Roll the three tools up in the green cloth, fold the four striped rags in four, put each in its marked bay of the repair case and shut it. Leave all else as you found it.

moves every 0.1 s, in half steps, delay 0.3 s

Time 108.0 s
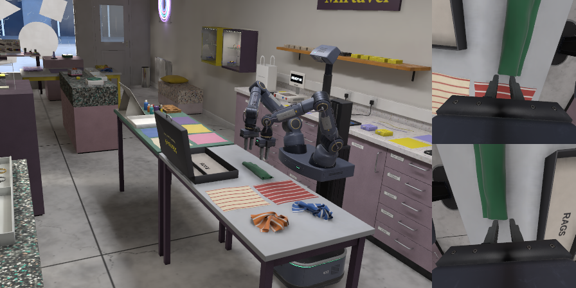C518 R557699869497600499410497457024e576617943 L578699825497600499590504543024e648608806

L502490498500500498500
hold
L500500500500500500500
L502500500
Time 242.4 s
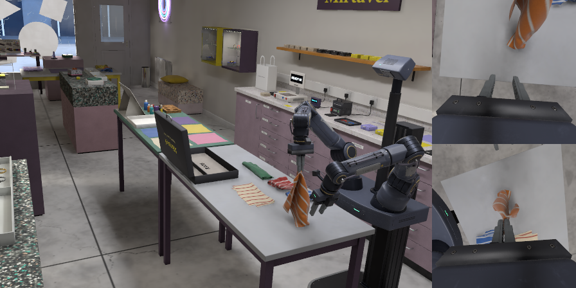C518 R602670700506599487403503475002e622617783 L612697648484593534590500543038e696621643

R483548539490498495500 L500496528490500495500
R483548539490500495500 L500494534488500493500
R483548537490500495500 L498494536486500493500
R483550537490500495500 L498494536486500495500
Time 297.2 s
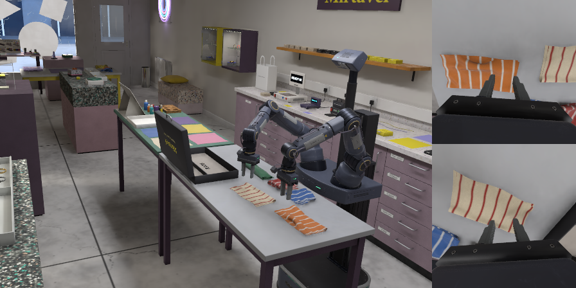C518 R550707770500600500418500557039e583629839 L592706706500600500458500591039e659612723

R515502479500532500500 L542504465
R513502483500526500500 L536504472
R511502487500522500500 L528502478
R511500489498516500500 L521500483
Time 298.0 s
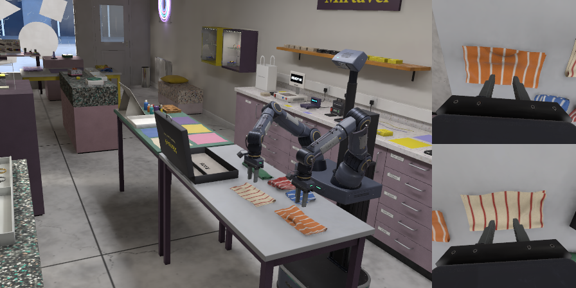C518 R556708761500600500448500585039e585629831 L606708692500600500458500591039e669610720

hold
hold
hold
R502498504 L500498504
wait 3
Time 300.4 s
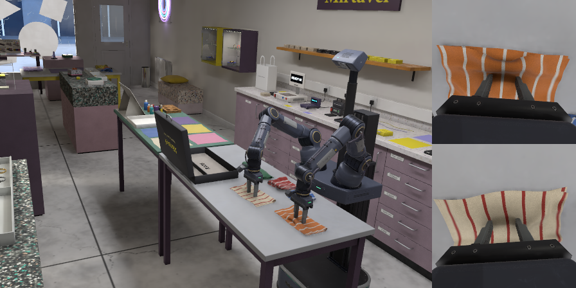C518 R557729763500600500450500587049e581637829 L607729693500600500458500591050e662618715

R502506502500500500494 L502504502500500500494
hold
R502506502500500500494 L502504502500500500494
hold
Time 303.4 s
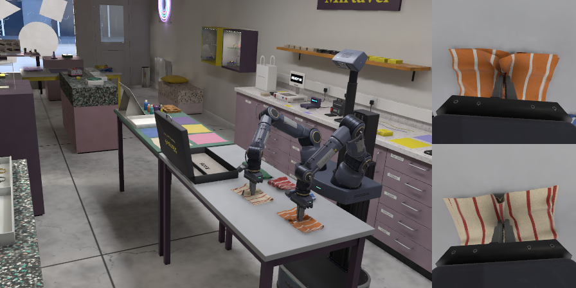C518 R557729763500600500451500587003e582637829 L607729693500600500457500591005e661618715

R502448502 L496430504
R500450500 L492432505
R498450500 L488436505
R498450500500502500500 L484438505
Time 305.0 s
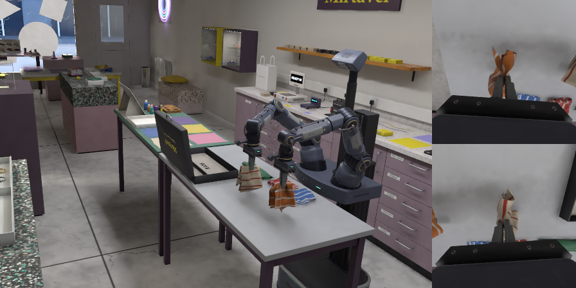C518 R553691760500600500455500589003e588626831 L584689702500600500457500591005e658612725

R500488500 L487492509
hold
hold
L502498500
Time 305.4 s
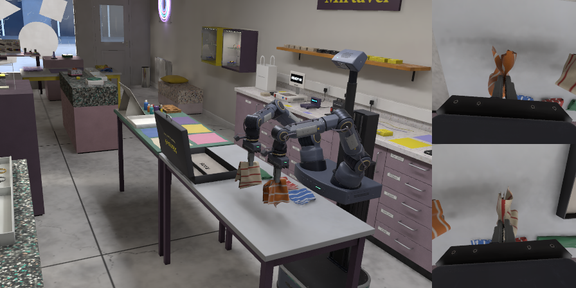C518 R552686759500600500457500590003e589626829 L577686705500600500458500591005e652614727

hold
hold
hold
hold
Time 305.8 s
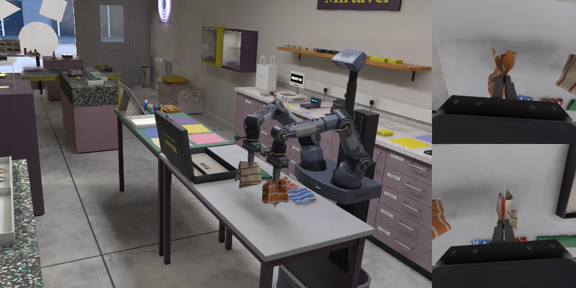C518 R552686759500600500458500591003e590625829 L577686705500600500458500591005e652614727

hold
hold
hold
hold
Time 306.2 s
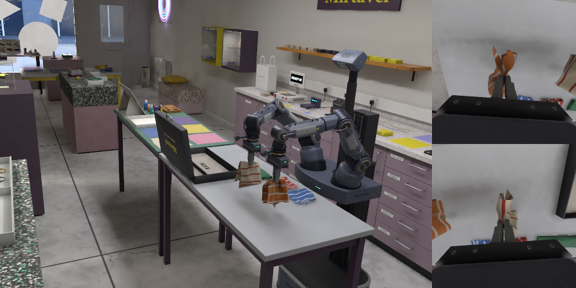C518 R552686759500600500458500591003e590625829 L577686705500600500458500591005e652614727

hold
hold
hold
hold
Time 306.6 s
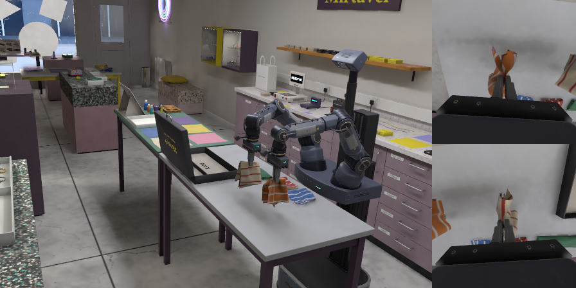C518 R552686759500600500458500591003e590625829 L577686705500600500458500591005e652614727

hold
hold
hold
hold
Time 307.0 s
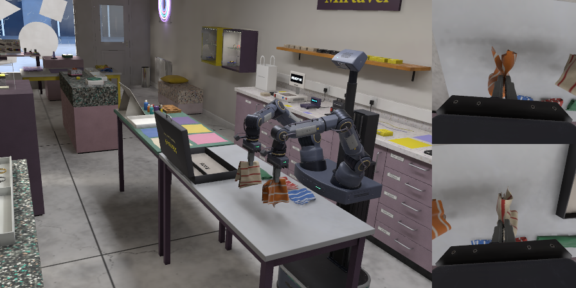C518 R552686759500600500458500591003e590625829 L577686705500600500458500591005e652614727

B500497500
B500491500
B500481500
B500472500
B500464500
B501456500
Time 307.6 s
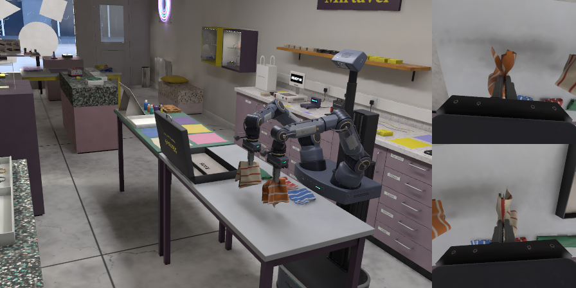C518 R551686760500600500457500591003e589625830 L577686706500600500457500591005e651614728

B501449500
B500443500
B500438500
B501434500
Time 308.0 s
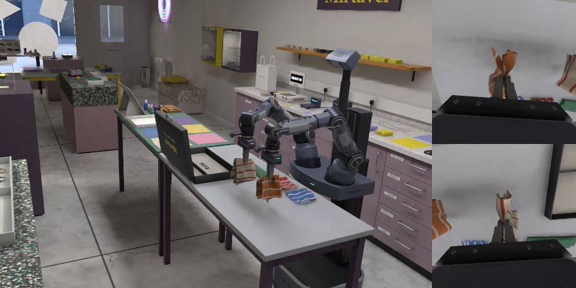C518 R546686772500600500458500591003e583625843 L571686717500600500458500591005e645614741

B501430500
B500428500
B500427500
B501429500
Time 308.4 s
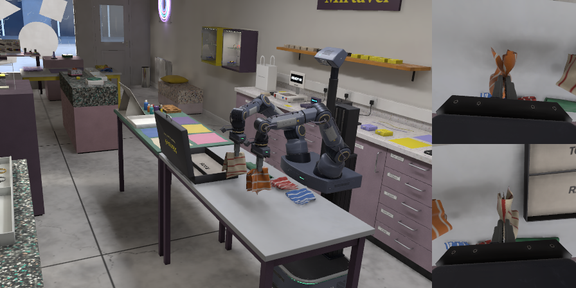C518 R534686797500600500457500591003e571625866 L559686742500600500458500591005e634614764

B501430500
B501432500
B500436500
B500442500
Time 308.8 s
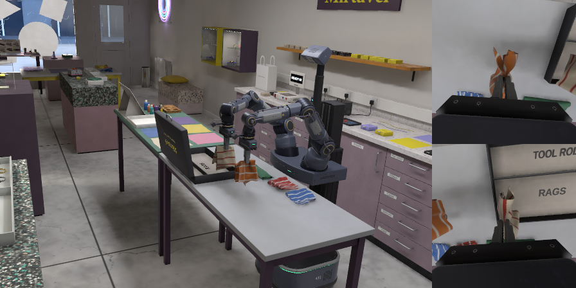C518 R522686821500600500458500591003e558625893 L547685767500600500458500591005e621614792

B500447500
B501454500
B500461500
B500470500
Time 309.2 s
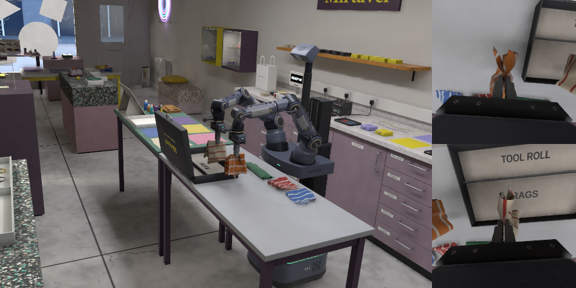C518 R508686849500600500457500590003e546625918 L534686795500600500457500590005e609614816

B500478500
L504498498 B501487500
hold
hold
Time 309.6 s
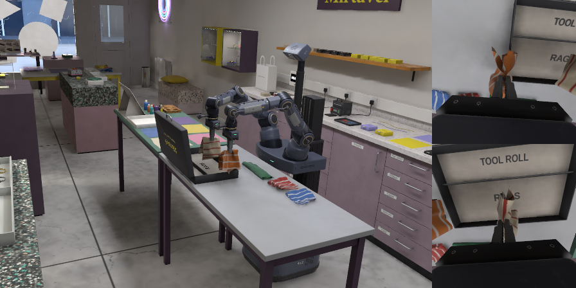C518 R501686865500600500457500591003e539625934 L526686811500600500457500591005e601614832

hold
hold
hold
hold
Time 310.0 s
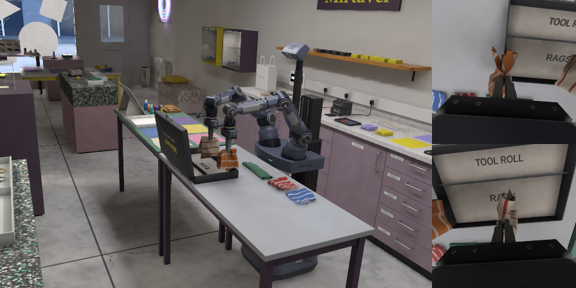C518 R499686868500600500457500591003e537625936 L524686813500600500457500591005e599614835

hold
hold
hold
hold
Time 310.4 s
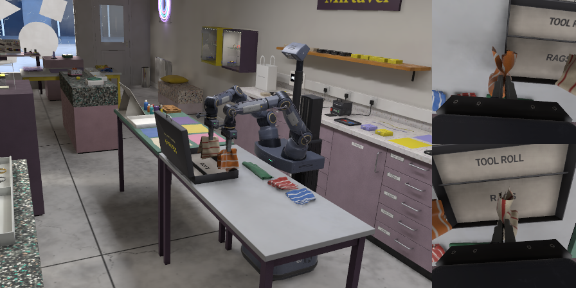C518 R499686867500600500457500591003e537625936 L525686813500600500457500591005e600614835

hold
hold
hold
hold
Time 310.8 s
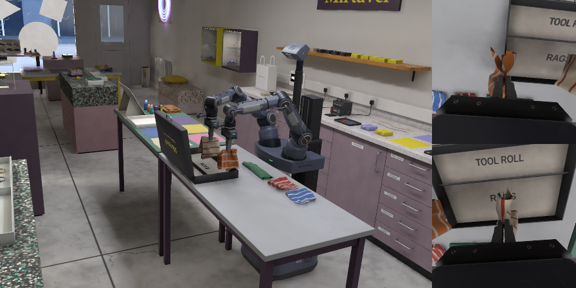C518 R499686867500600500457500591003e537625936 L525686813500600500457500591005e600614835

hold
hold
hold
hold
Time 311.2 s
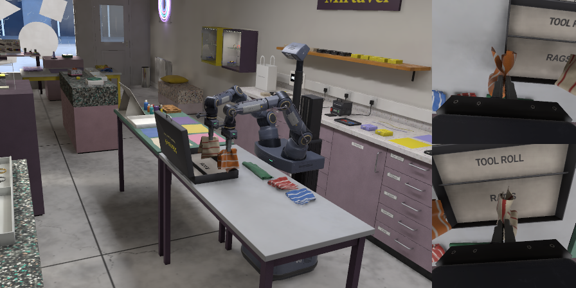C518 R499686867500600500457500591003e537625936 L525686813500600500457500591005e600614835

hold
hold
hold
hold
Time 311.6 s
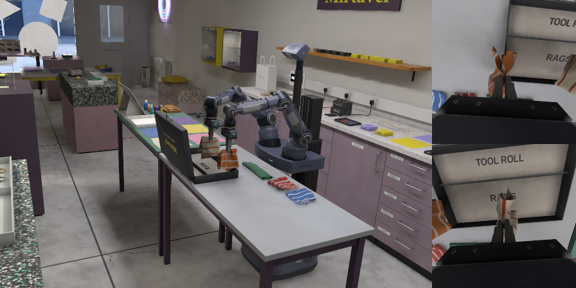C518 R499686867500600500457500591003e537625936 L525686813500600500457500591005e600614835

hold
hold
hold
hold
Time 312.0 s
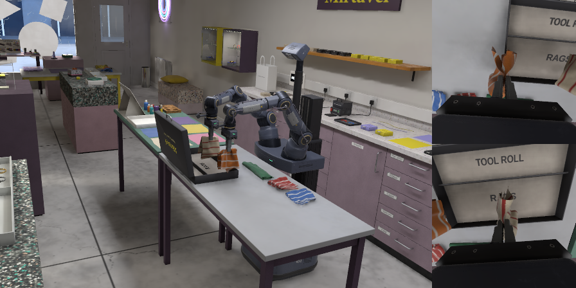C518 R499686867500600500457500591003e537625936 L525686813500600500457500591005e600614835

hold
hold
R490498523 L495500510492500497500
R479498547 L487504519484500493500
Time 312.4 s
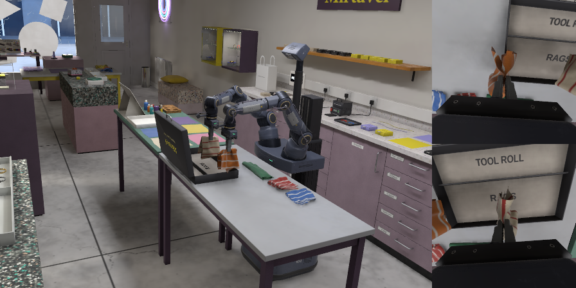C518 R499686867500600500457500591003e537625936 L525686813500600500457500591005e600614835

R465496572 L480506533479500489500
R458496583 L475508536473500488500
R456496587 L475510536471500488500
R456496589 L475512536469500486500
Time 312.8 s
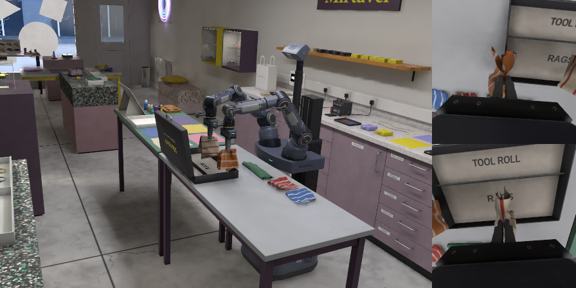C518 R497686871500600500457500590003e537624940 L523686814502600495457506590005e597614837

R456496589 L478518533469500484500
R456498589 L480522533469500484500
R458498585e491504549 L484524527469500486500
R458496585 L486526523469500486500
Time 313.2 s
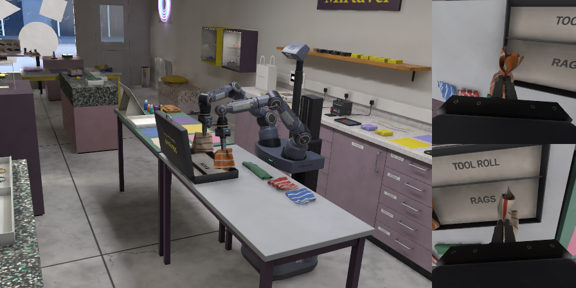C518 R489685887500600500457500590003e535621952 L519688821510597478458525588005e588617847

R456496589 L487532521469500486500
R458496583 L489534521471500486492
R461496576 L490538523473500488500
R467496566502500500500 L488538523477502490500
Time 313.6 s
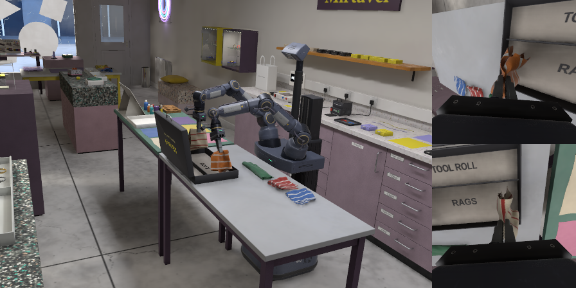C518 R478685908500600500457500590003e534621964 L514694828522586454463551578005e577623858

R474496554 L488538525484502493500
R481498541 L488538527490500495500
R491498521 L488538531494500498500
L488538533496500498500
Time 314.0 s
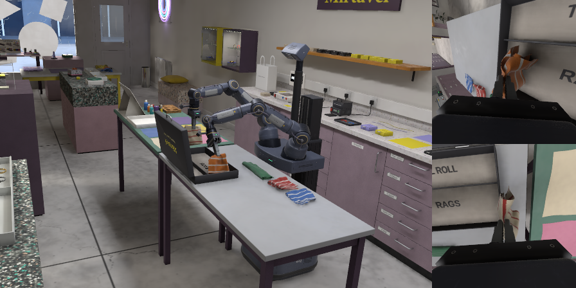C518 R470685924500600500457500590003e533621971 L511702833529573438469569566005e568633868

L488536531500500500500
L488538533
L486538535506500502500
L486536535508500505500
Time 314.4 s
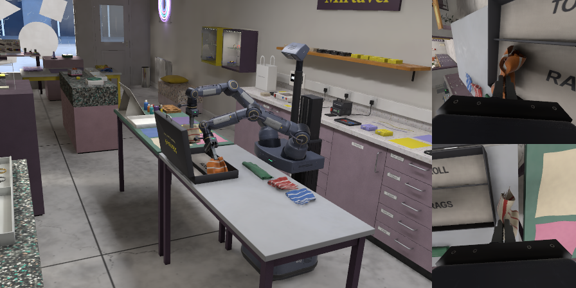C518 R467685930500600500457500590003e533622973 L508710839531569434471573562004e564643874

L488532531508500505500
L490528527506500502500
L491522521504500502500
L493516518504500502500
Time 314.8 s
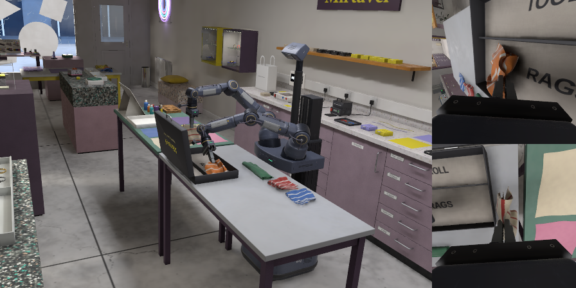C518 R467685930500600500457500590003e533622972 L504718847530571436470570564004e561650877

L499508510
L502502502
hold
hold
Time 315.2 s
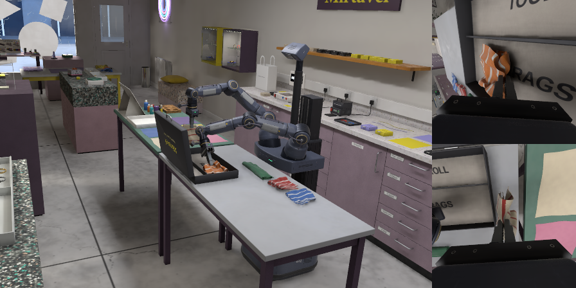C518 R467685930500600500457500590003e533622972 L502723852529574439468567567004e559656879

hold
hold
R504496498 L506498498
L506498496
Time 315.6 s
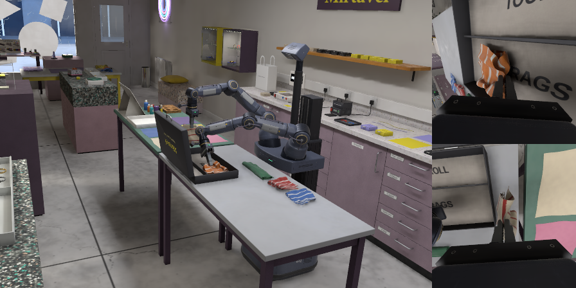C518 R467685930500600500457500590003e533622972 L501724852529574439468567567004e559657879

R504496496
R504498498 L504498496
hold
hold
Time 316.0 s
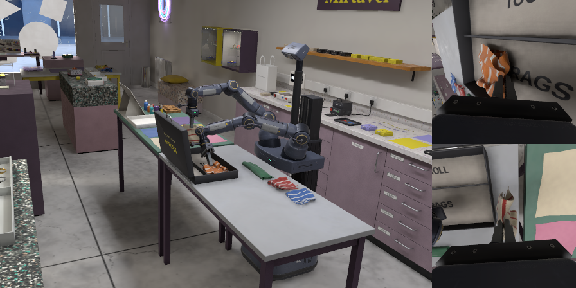C518 R467684930500600500457500590003e533622972 L502724852529574439468567567004e559656879

hold
hold
hold
hold
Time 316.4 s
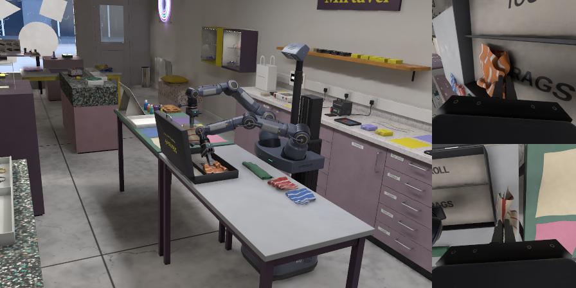C518 R467684930500600500457500590003e533622972 L502724852529574439468567567004e559656879

hold
hold
hold
hold
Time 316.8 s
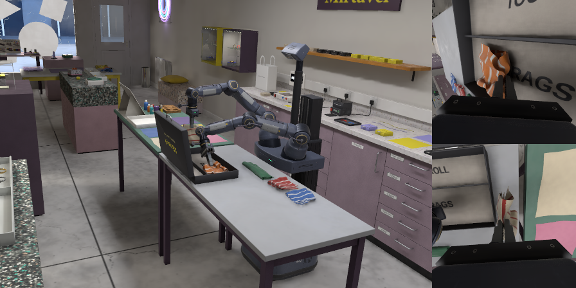C518 R467684930500600500457500590003e533622972 L502724852529574439468567567004e559656879

hold
L504498500500500500526
hold
hold
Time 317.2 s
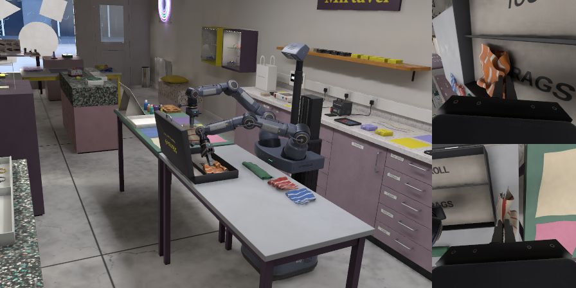C518 R467684930500600500457500590003e533622972 L502724852529574439468567567004e559656879

hold
hold
hold
hold
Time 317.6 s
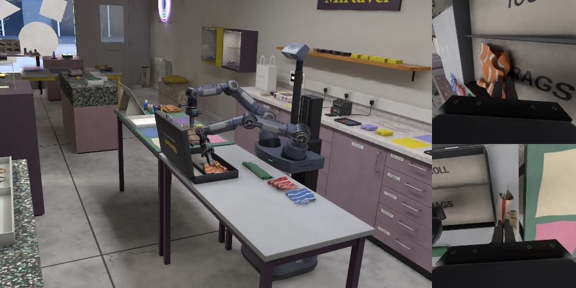C518 R467684930500600500457500590003e533622972 L502724852529574439468567567014e559656879

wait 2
L497488512500500500510
L490474523502500502500
L488458525512500507500
L491450517519500509500
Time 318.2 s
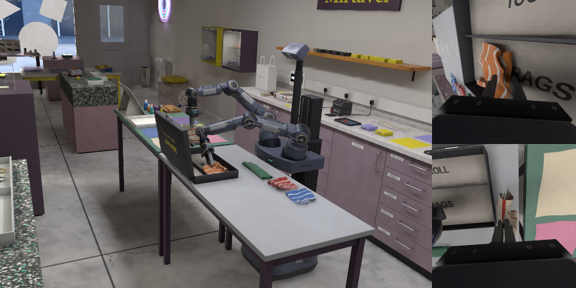C518 R467684930500600500457500590003e533622972 L502724852529574439468567567030e559656879

L498448504525500512500
L502458496529500514500
L503460486531500516500
L505464482531500514500
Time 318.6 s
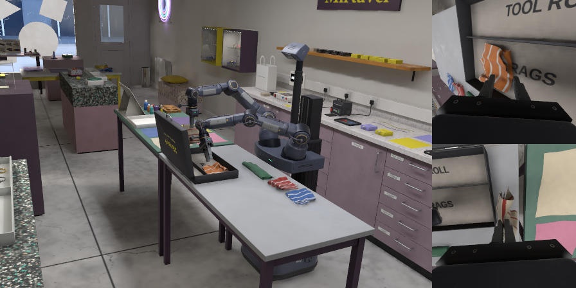C518 R467684930500600500457500590003e533622972 L499715857525581447466559573040e560652879

L506464476531500514500
L506466468529500514500
L507470458529500514500
L507474454529500514500
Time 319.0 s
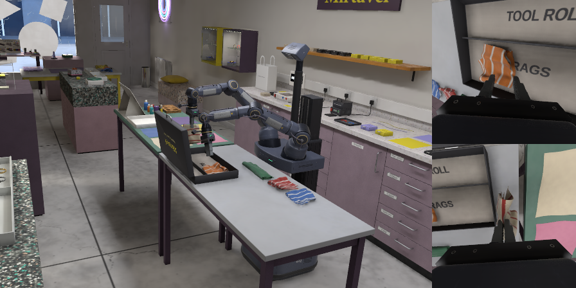C518 R467684930500600500457500590003e533622972 L499707854516593466461538584040e566638869

L507476454527500514500
L505478458523500512500
L504484466519500509500
L506488474516500507500
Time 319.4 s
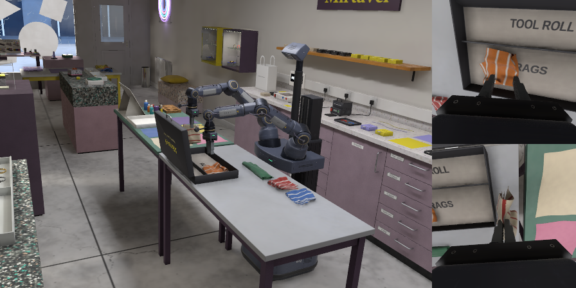C518 R467684930500600500457500590003e533622972 L500701845506599487458515589040e573630856

L505492486
hold
hold
hold
